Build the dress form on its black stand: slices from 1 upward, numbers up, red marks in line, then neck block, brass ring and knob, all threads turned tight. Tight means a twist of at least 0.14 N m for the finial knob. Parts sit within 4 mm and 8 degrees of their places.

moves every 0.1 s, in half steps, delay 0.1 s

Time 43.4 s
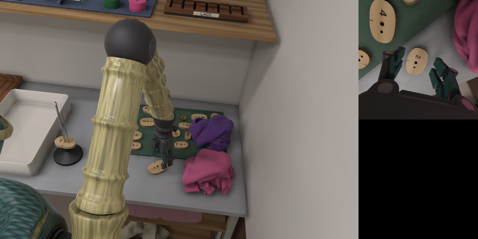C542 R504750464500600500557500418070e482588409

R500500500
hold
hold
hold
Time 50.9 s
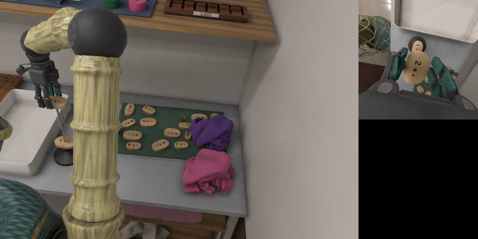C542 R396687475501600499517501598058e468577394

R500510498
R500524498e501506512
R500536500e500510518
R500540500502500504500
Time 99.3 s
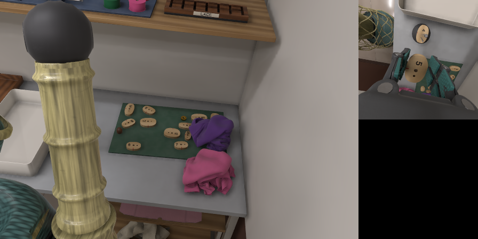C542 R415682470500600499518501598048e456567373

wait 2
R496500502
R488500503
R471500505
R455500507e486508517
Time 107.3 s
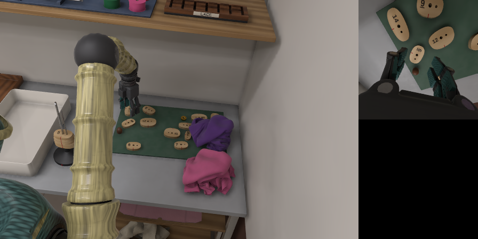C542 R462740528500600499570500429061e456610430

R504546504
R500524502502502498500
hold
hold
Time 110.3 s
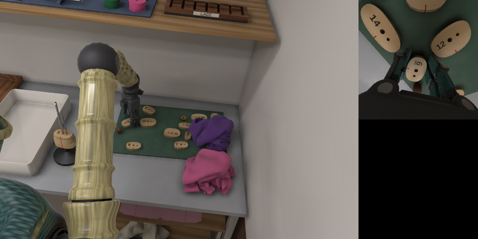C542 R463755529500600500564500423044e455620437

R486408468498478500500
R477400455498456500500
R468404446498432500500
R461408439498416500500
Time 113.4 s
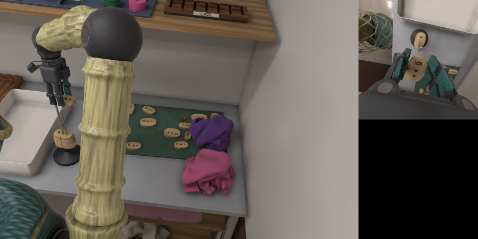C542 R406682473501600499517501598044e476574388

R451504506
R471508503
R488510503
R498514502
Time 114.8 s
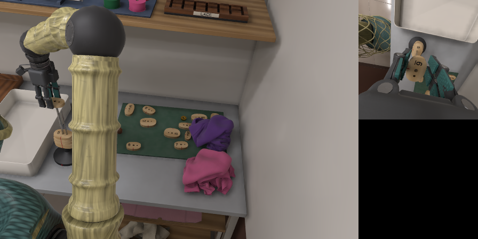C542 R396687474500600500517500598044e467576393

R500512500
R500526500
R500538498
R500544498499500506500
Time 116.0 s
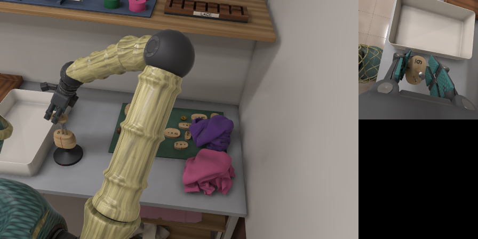C542 R398705474449586508517500599044e504591404

R506530499506500549500
R506542499506500539500
R502552498505500527500
R500554498502500514500
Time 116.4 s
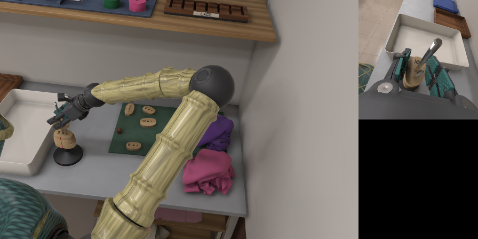C542 R399713474425565512516501599044e533617412

R498550498
R498538500
R498526500
R498516500
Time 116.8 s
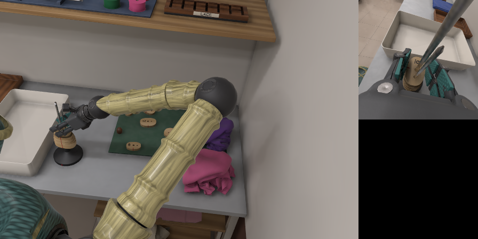C542 R399722473423562513516501599044e538629417

R498510500
R498506500
hold
hold
R498504500498500500511
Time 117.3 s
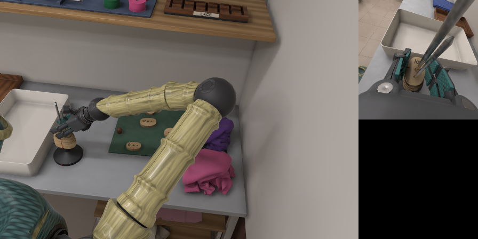C542 R399724473423562513517500599044e538630418

hold
hold
hold
R500498500
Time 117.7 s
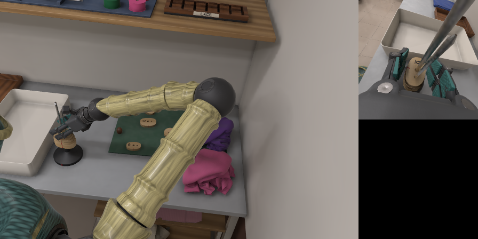C542 R399725473423562512516501599055e538630418

hold
R504498498
R510496497500500496500
R529492495499500490500
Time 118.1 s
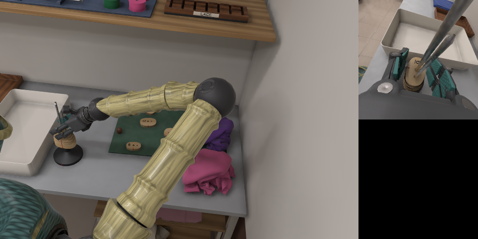C542 R400724473423562512516501599055e538630418

R549486494498500482500
R577484493497500475500
R601484495495498469500
R617488501494498465500
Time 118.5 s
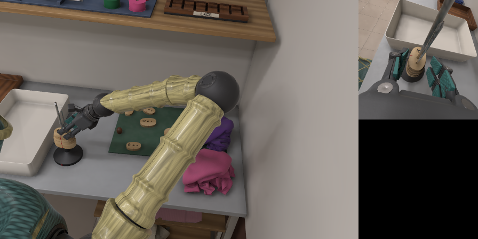C542 R411722472431571511517501599055e538619410

R622494508494496465500
R621502514496494465500
R623508520496490463500
R620512522496488463500
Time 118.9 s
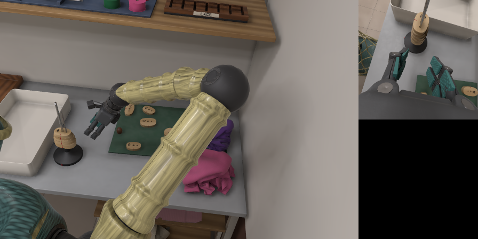C542 R437721473450586507514500599055e538607398

R622516526496490461500
R620520528496490461500e474478499
R619524530498488464500
R621530530500488464500
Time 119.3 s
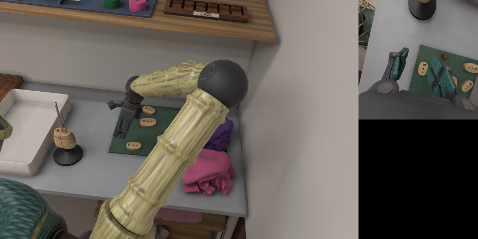C542 R464724478473596501506501600055e536602395

R619532532500490466500
R619532534499490472500
R617538534500488482500
R619544534501490488500
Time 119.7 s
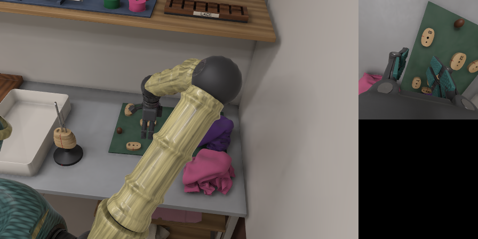C542 R490730485495600499498501600055e533601397

R615550533501490494500e547550511
R595552529500492496500e547554511
R572556522500496498500e532548516
R545548515e516534516
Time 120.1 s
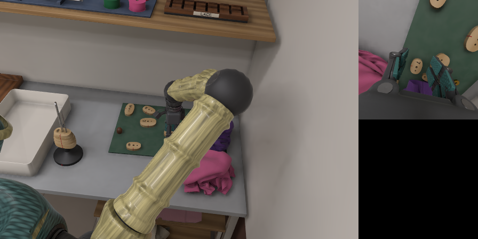C542 R514741492500600499491501600055e542612399

R519532508502498498500
R504516502
hold
hold
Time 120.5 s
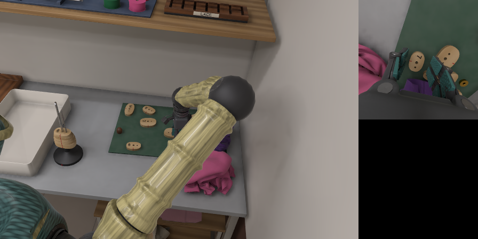C542 R521748494500600499490501599055e545617402

hold
R500504500500500500497
R498508500
R498518500
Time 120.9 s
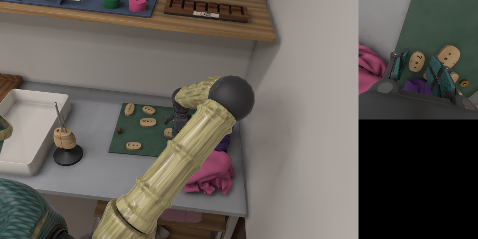C542 R521749494500600499490501599052e544617402

R498530500
R500534500500502500500
R500532498
R500522498
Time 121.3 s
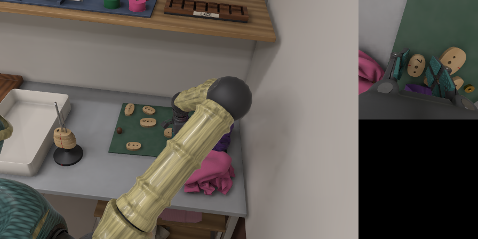C542 R521755494500600499490501600052e544620405

R498512500
hold
R500500500
hold
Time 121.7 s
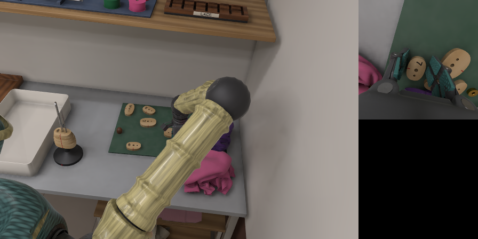C542 R520758494500600499490501600052e544621407

hold
R498498500500500500481
hold
hold
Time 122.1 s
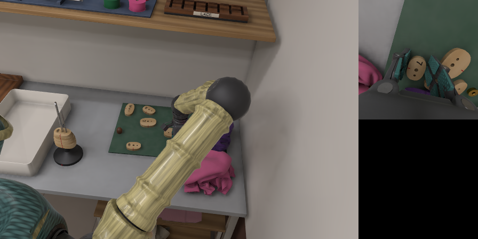C542 R520758494500600499490501600041e544621406

hold
R500500500
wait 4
R498492500
R498482500
R492460497
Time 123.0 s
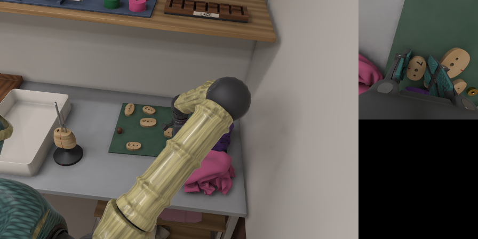C542 R520757494500600499490501600041e544621406

R485438492
R467418486
R448406480498502500500e482446464
R432404476498506500500e472440465
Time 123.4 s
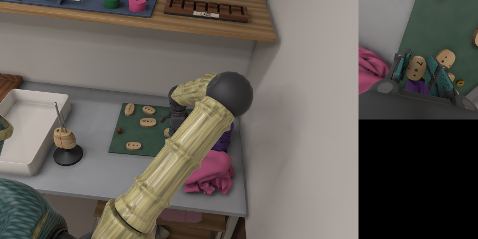C542 R515742492500600500491500600041e542613401

R423410473498508500500e463440470
R413418472498508500500e457442473
R407424469498508500500e455446475
R403428471500508500500
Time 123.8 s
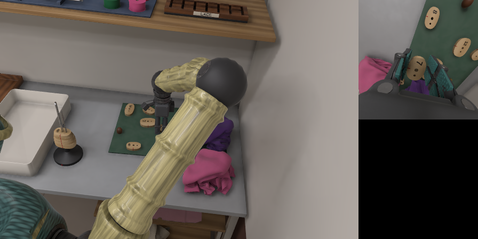C542 R498723486501600499497501600041e534600393

R401432469500508500500
R397436468498510502500
R395438472498510502500
R392442474500508500500
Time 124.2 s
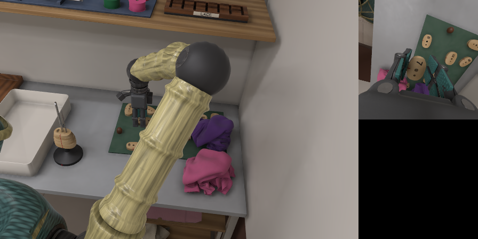C542 R476708479501600499504501600041e522588388

R394446474500508500500
R392446474498510502500e443470489
R390448475498510502500e441472491
R387452481500508502500e434474494
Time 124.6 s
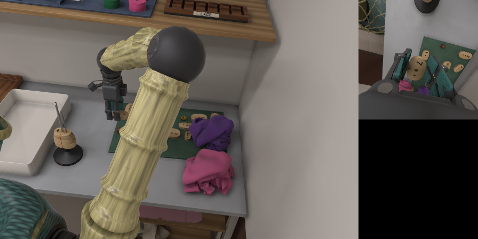C542 R453696473501600499511501599041e508579385

R385454483500508502500e430478496
R387456487500508500500e430482500
R392460494500506500500e431486504
R409468500500504502500
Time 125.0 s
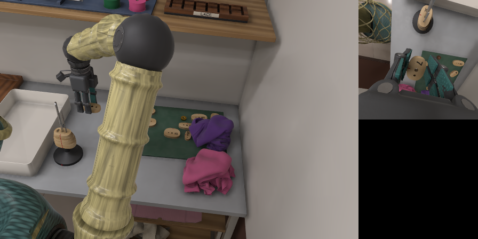C542 R428686470502600500517500599041e492574384

R427476502
R455486503
R477494503
R490496503
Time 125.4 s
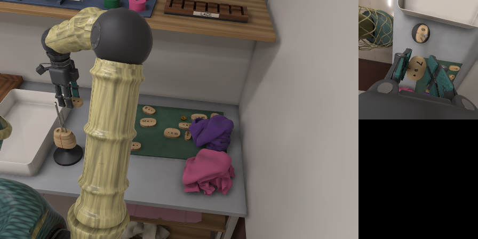C542 R415682471501600500518500598041e481573385

hold
hold
hold
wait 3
R494500499
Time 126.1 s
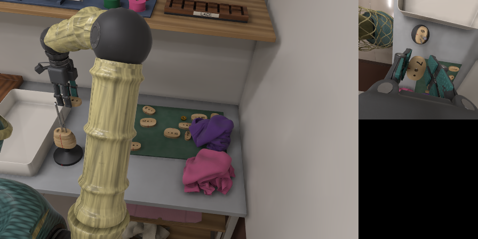C542 R414682471501600500518500598041e481573385

R486500502
R465500506
R445500508
R435500509500502500500
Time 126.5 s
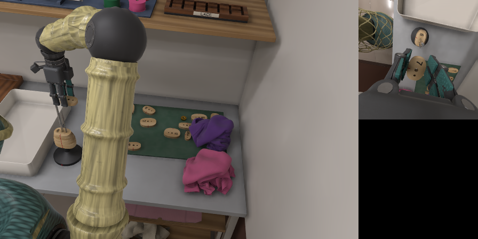C542 R409682472501600499518501598041e478573387

R435500509
R453504507
R473508505
R490510503
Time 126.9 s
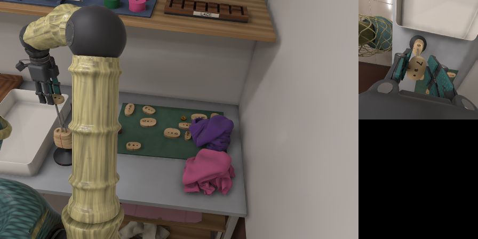C542 R397682474501600499519501598041e468575391

R498514500
R500514498
R500514500
R500512500
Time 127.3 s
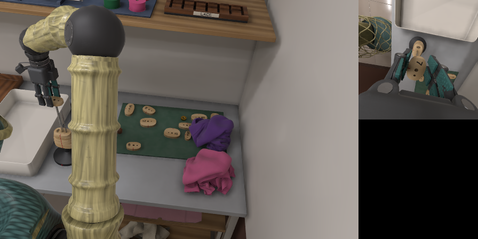C542 R396685474500600499519501598041e467575392

R500508500
hold
hold
R500500500
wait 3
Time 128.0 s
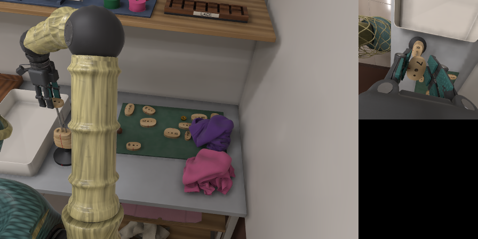C542 R396687474500600499519501598041e467576393

R500504498500500500507
R500512500
R500526500
R500538500
R500542500502500504500
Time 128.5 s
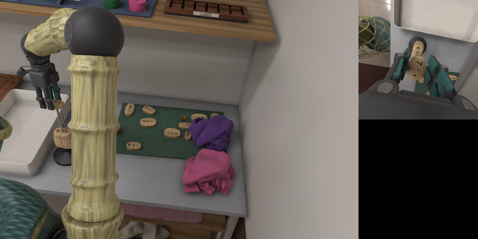C542 R396690474500600499519501598042e466576394

R500540500503500510500
R502532498505500525500
R504528498505500541500
R508524497507500547500
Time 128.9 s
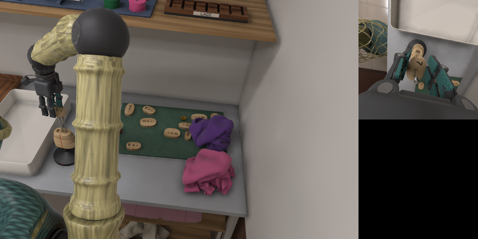C542 R396699474491600502519500598042e471579397

R510522499508500549500
R506520499508500549500
R506520497508500549500
R508524499508500549500
